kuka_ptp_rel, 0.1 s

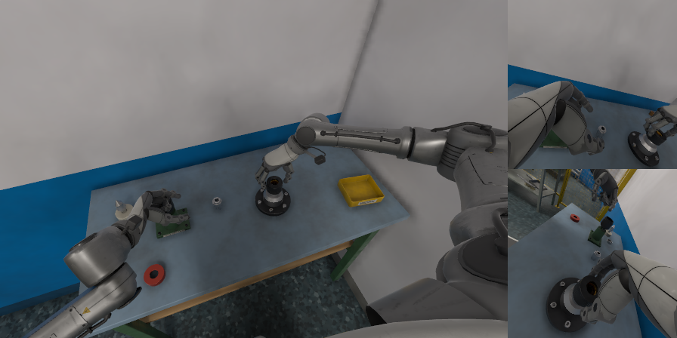R joints 41 62 -57 103 93 -51 -42, 577 -266 108, -1 -2 -100, 19 98 -2, 59, tips 12 13 134, 26 88 135, 7 88 136, -11 45 69. L joints 18 42 -56 125 -3 -45 113, 530 39 192, 15 -79 -59, -98 -18 -1, 37, tips 13 -14 134, 16 -88 135, 7 -47 80, -11 -43 71. Torso joints 862. Base. Head -20 48. Camera 129 -28 739, 63 -23 -75, -34 -94 0

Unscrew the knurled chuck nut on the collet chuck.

R: PTP_REL {A1 -6.15, A2 -1.99, A3 5.37, A4 2.92, A5 -13.85, A6 -1.87, A7 16.33}
R: GRIP(57.5)
L: GRIP(36.9)
